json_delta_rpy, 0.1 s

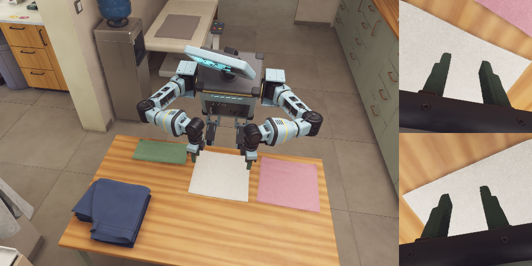R 509 -116 909, 0 0 -100, -98 19 0, 39. L 510 149 910, 0 1 -100, 98 20 0, 39. Base. Camera 1484 76 2033, -71 -13 -69, -17 99 0

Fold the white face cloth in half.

{"right": {"position": {"x": 14.2, "y": 1.4, "z": -3.0}, "rotation": {"roll": -0.1, "pitch": 0.3, "yaw": -1.2}}, "left": {"position": {"x": 14.0, "y": 1.0, "z": -2.4}, "rotation": {"roll": -0.1, "pitch": -0.6, "yaw": 0.9}}}
